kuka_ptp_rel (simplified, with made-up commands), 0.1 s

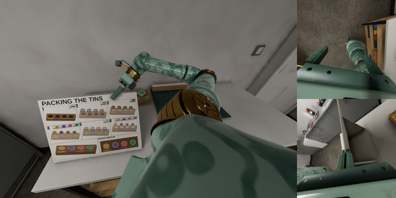R joints 123 110 -108 123 143 -73 13, 363 -367 253, 46 65 -60, 42 -76 -50, 3. L joints 162 60 -136 119 158 -110 82, 360 309 329, 0 0 -100, 0 -100 0, 110. Torso joints 368. Base. Head -70 39. Camera 85 -81 536, 27 -73 -63, -94 -34 0

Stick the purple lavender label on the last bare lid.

R: PTP_REL {A1 -0.05, A2 -0.15, A3 0.01, A4 -0.15, A5 0.06, A6 -0.06, A7 0.01}
R: GRIP(42.8)
L: PTP_REL {A1 -0.07, A2 -0.06, A3 0.02, A4 -0.05, A5 -0.01, A6 0.04, A7 -0.03}
